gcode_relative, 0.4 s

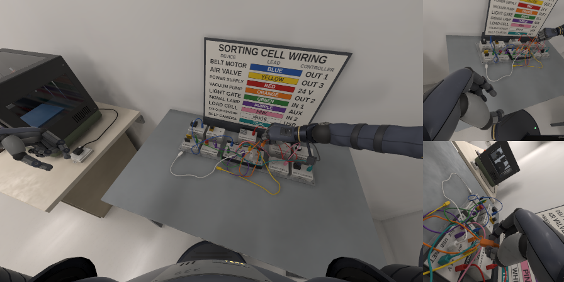R 553 -237 974, 39 23 -89, 17 93 32, 1, tips 15 35 124, 16 57 125, 7 45 63, -11 43 56, -22 42 51. L 341 410 1157, -41 -64 -65, -91 35 23, 16, tips 15 -25 124, 15 -68 125, 7 -43 74, -10 -40 66, -22 -39 59. Base. Head 0 50. Camera 127 0 1497, 64 0 -77, 0 -100 0

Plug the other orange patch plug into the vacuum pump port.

T1 G91 G1 X28.6 Y-94.7 Z0.7 A-8.2 B-17.0 C15.3 S0.0
T2 G91 G1 X0.0 Y0.0 Z0.0 A0.0 B0.0 C0.0 S15.6
